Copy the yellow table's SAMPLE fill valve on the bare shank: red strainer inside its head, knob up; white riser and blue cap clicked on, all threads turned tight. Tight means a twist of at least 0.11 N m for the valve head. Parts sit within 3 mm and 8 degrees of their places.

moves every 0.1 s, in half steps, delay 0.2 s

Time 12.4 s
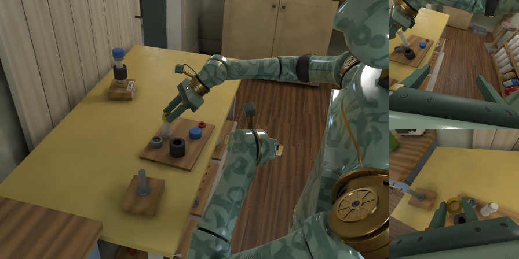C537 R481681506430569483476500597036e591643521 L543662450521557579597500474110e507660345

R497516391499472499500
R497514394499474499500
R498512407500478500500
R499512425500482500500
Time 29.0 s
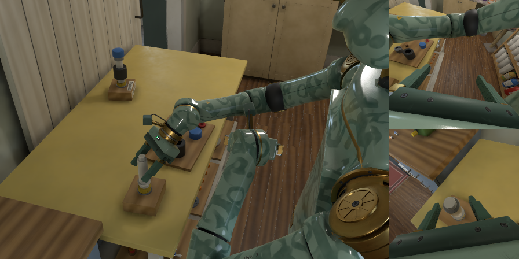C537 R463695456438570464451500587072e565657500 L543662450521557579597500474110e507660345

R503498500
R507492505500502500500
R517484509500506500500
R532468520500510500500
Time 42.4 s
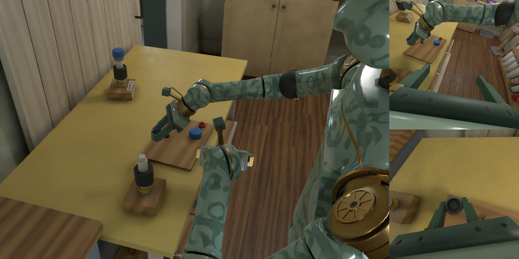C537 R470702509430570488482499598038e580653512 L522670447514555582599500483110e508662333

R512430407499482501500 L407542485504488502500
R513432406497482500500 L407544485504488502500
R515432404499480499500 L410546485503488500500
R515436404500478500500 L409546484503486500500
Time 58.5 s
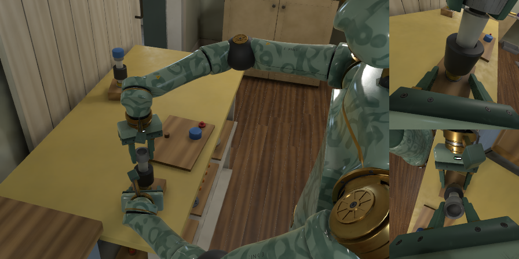C537 R467684458500600500404500471039e532613483 L467714457493548587600500508072e513664355

R499500499499612501500
R497500500499610501500
R497500500499610501500
R499500501501612501500
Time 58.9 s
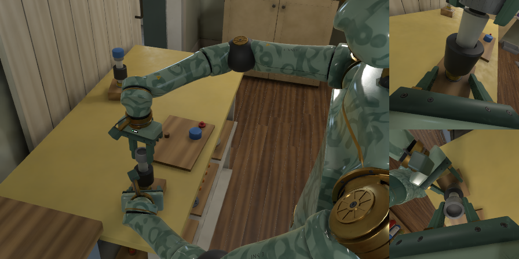C537 R467685458500600500409500542039e533614483 L467714457493548587600500508072e513665355

R499500501500612500500
R497500500500612500500
R497500500501612501500
R499500501501610501500e503518503
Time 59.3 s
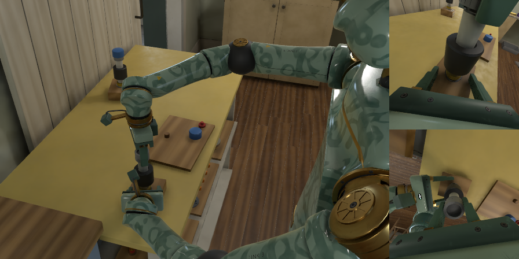C537 R467685458500600500469501595039e533616484 L467714457493548587600500508072e513665355

R499500501500610500500
R499500501500612500500
R499502501500612500500
R499502501500612500500
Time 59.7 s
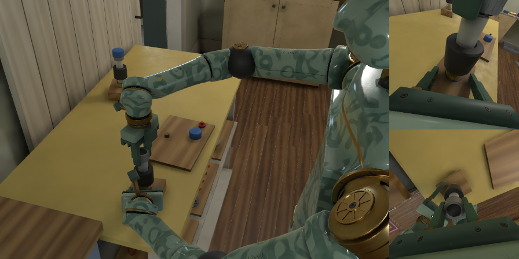C537 R467685457500600500549500587039e533619484 L467714457493548587600500508072e513665355

R499502501500612500500
R499502501499610501500
R499502501500610500500
R499502501500612500500
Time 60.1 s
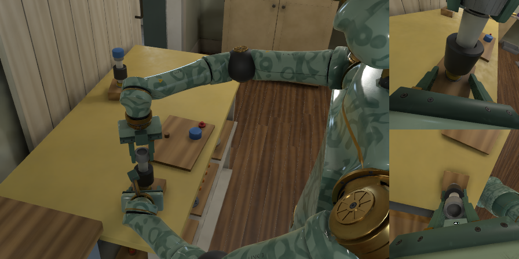C537 R467685457500600500599500512039e534622484 L467714457493548587600500508072e513665355

R500502500500612500500
R501502501500612500500
R501502501500612500500
R501502501500610500500
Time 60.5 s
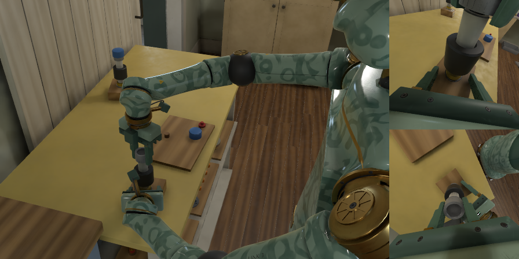C537 R467685457500600500576500435039e534624483 L467714457493548587600500508072e513665355

R500502500500610500500
R500502500500588500500
R501502501500544500500
hold
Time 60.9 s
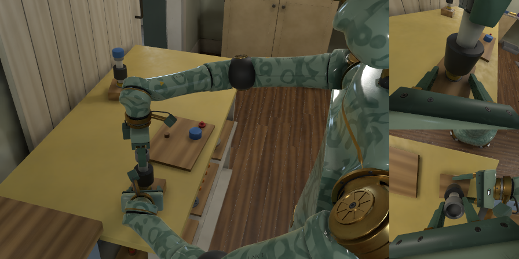C537 R467685458500600500515500401039e534627483 L467714457493548587600500508072e513665355

hold
R500502500500498500525
hold
hold
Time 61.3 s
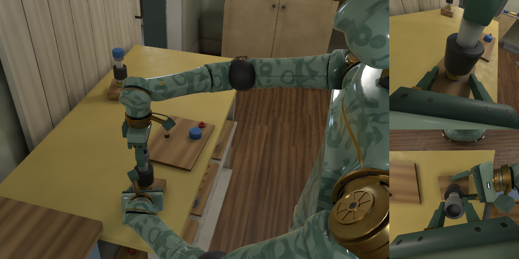C537 R467685458500600500495500400040e535628483 L467714457493548587600500508072e513665355

R500500500
R500500500500492500500
R500500500500454500500
R500498500500412500500
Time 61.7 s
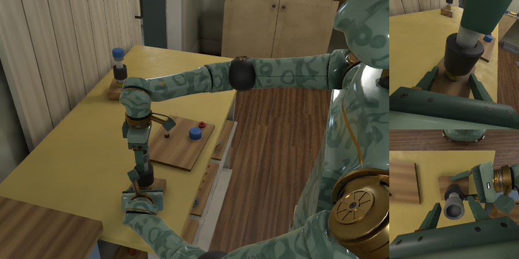C537 R467685458500600500496500400064e535628482 L467714457493548587600500508072e513665355

R499498501500392500500
R499500501500390500500e499492501
R499500501500390500500
R500500500500388500500
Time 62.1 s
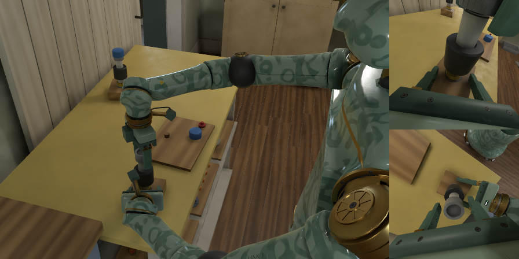C537 R467685458500600500547500412064e534626483 L467714457493548587600500508072e513665355

R499498501500388500500
R499500501500390500500
R500500500500390500500
R500500500500388500500
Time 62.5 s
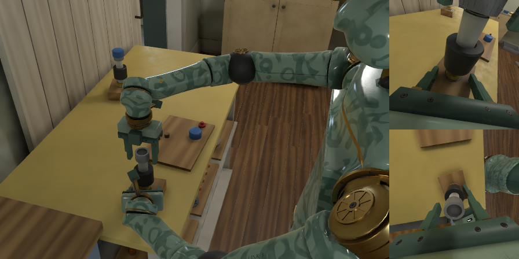C537 R467685458500600500599500485064e534623484 L467714457493548587600500508072e513665355

R500500500500388500500
R499498501500390500500
R499500501500390500500
R500500500500388500500
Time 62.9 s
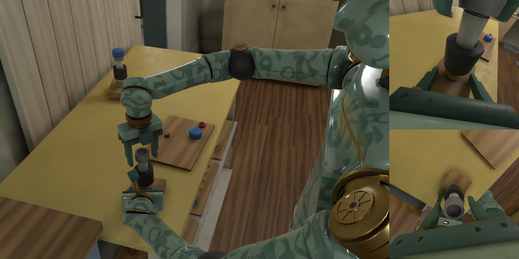C537 R467685457500600500578500563064e533620484 L467714457493548587600500508072e513665355

R499500499500388500500
R499500501500388500500
R499500501500388500500
R500498500500390500500
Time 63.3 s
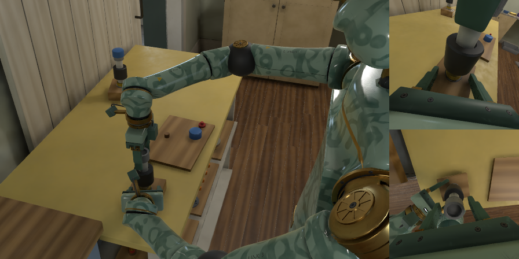C537 R467685457500600500517500599064e533618484 L467714457493548587600500508072e513665355

R500500500500390500500
R499500501500388500500
R499500501500388500500
R499500499500390500500
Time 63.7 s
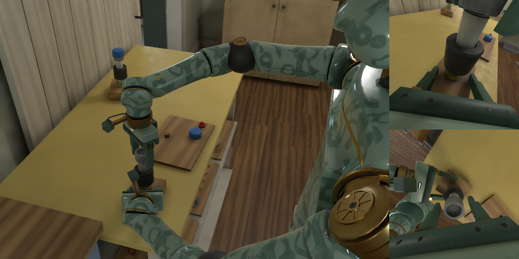C537 R467685458500600500431500572064e533615484 L467714457493548587600500508072e513665355

R500500500501390499500
R499500501501388499500
R499500501500388500500
R500500500500388500500e501500501
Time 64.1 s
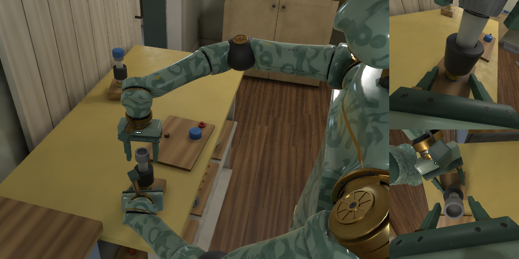C537 R467685458500600500400500509064e532613483 L467714457493548587600500508072e513665355

R500500500500388500500
R500500500501396499500
R499500501501436499500
R499500501500476500500
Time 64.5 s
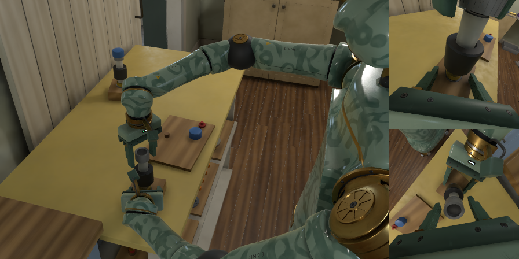C537 R467685458499600500434500425064e532612483 L467714457493548587600500508072e513664355

hold
hold
R500500500
hold
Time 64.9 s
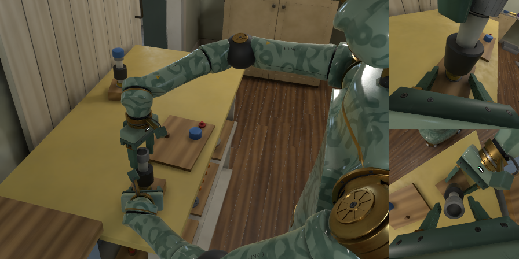C537 R467685458499600500449500414064e532612483 L467714457493548587600500508072e513665355

R500500500500502500472
hold
hold
hold
R499500501500506500500
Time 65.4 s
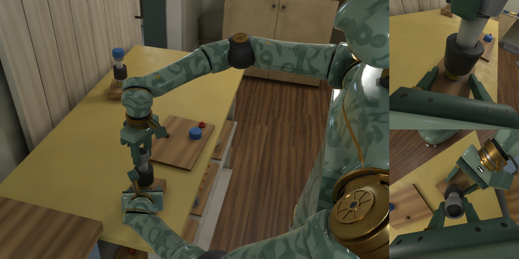C537 R467685458499600500449500414039e532612483 L467714457493548587600500508072e513665355

R499500501500544500500
R500500500500588500500
R500500500500608500500
R500500500499610501500
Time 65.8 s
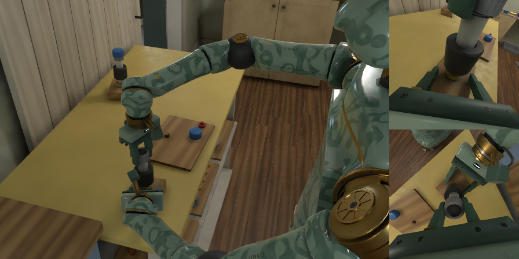C537 R467685458500600500431500428039e532612483 L467714457493548587600500508072e513665355

R500500500499610501500
R499500501499612501500
R497500500499612501500
R497500500499612501500
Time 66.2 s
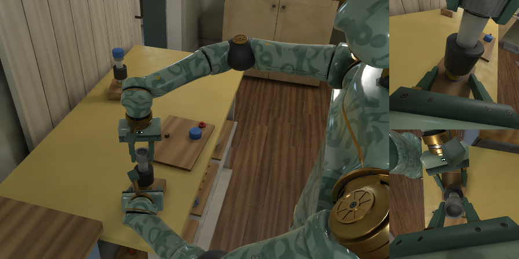C537 R467685458500600500400500501039e532613483 L467714457493548587600500508072e513665355

R499500501499612501500
R499500501499612501500
R499500501501610501500e503516503
R499500501501610501500
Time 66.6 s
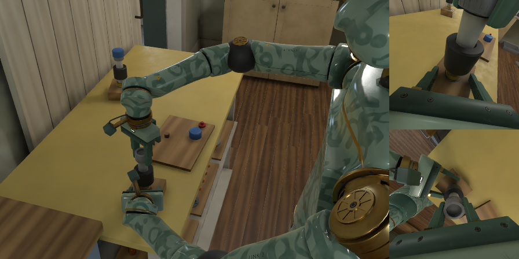C537 R467685458500600500434500575039e533615483 L467714457493548587600500508072e513665355

R499500501500612500500
R499500501500612500500
R499500501501612501500
R499500501500612500500
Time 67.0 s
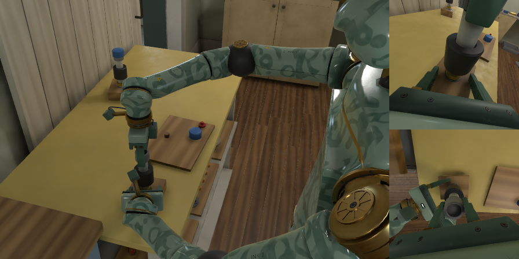C537 R467685458500600500500500600039e533618484 L467714457493548587600500508072e513665355

R499500501500612500500
R499500501500612500500
R499500501500610500500
R499500501500610500500
